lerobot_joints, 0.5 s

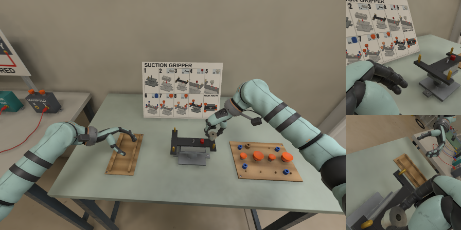R joints 54 38 -37 80 122 -100 -26, 498 -122 165, -1 0 -100, -11 99 0, 14, tips 13 21 104, 13 57 105, 6 38 53. L joints 17 47 -14 103 110 -68 33, 439 187 151, -26 -72 -65, -94 34 0, 55, tips 12 -6 105, 18 -73 106, 3 -73 106. Torso joints 341. Base. Camera 99 5 628, 73 4 -68, 6 -100 0
{"right_j1.pos": 54.4, "right_j2.pos": 38.0, "right_j3.pos": -37.2, "right_j4.pos": 79.7, "right_j5.pos": 121.6, "right_j6.pos": -99.9, "right_j7.pos": -26.2, "right_grip.pos": 17, "right_thumb_x.pos": 12.8, "right_thumb_y.pos": 20.9, "right_thumb_z.pos": 104.1, "right_index_x.pos": 13.0, "right_index_y.pos": 56.7, "right_index_z.pos": 105.3, "right_middle_x.pos": 5.6, "right_middle_y.pos": 37.6, "right_middle_z.pos": 52.7, "left_j1.pos": 17.3, "left_j2.pos": 47.3, "left_j3.pos": -14.4, "left_j4.pos": 102.6, "left_j5.pos": 110.1, "left_j6.pos": -67.7, "left_j7.pos": 32.7, "left_grip.pos": 68, "left_thumb_x.pos": 12.4, "left_thumb_y.pos": -5.7, "left_thumb_z.pos": 104.8, "left_index_x.pos": 17.7, "left_index_y.pos": -73.3, "left_index_z.pos": 105.8, "left_middle_x.pos": 3.0, "left_middle_y.pos": -73.3, "left_middle_z.pos": 105.6, "t1.pos": 341.2, "forward.pos": 0.0, "left.pos": 0.0, "turn_left.pos": 0.0}

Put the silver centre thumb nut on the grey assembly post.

{"right_j1.pos": 60.2, "right_j2.pos": 26.7, "right_j3.pos": -40.6, "right_j4.pos": 67.3, "right_j5.pos": 119.9, "right_j6.pos": -101.3, "right_j7.pos": -34.0, "right_grip.pos": 0, "right_thumb_x.pos": 13.7, "right_thumb_y.pos": 29.2, "right_thumb_z.pos": 102.3, "right_index_x.pos": 13.5, "right_index_y.pos": 49.8, "right_index_z.pos": 103.7, "right_middle_x.pos": 5.6, "right_middle_y.pos": 37.7, "right_middle_z.pos": 52.7, "left_j1.pos": 17.3, "left_j2.pos": 47.3, "left_j3.pos": -14.4, "left_j4.pos": 102.8, "left_j5.pos": 110.0, "left_j6.pos": -67.6, "left_j7.pos": 32.8, "left_grip.pos": 68, "left_thumb_x.pos": 12.5, "left_thumb_y.pos": -5.4, "left_thumb_z.pos": 104.8, "left_index_x.pos": 17.7, "left_index_y.pos": -73.4, "left_index_z.pos": 105.8, "left_middle_x.pos": 3.0, "left_middle_y.pos": -73.5, "left_middle_z.pos": 105.6, "t1.pos": 341.2, "forward.pos": 0.1, "left.pos": -0.1, "turn_left.pos": 0.0}
